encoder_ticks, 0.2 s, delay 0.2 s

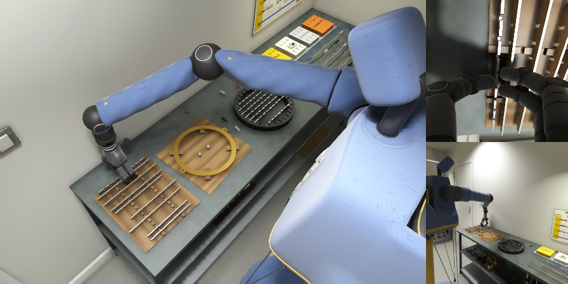R joints 87 -10 -116 53 -70 17 -22, 834 217 29, -10 1 -99, -99 4 10, 6, tips 0 -15 159, 15 13 160, -15 13 160. Torso joints 781. Camera 45 555 1233, 40 -47 -79, -76 -65 0
3034,1935,732,2653,1255,2243,1797,6,0,-15,159,15,13,160,-15,13,160,781

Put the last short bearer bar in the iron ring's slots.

3034,1936,732,2654,1256,2242,1798,0,0,-10,159,15,8,160,-15,8,160,781
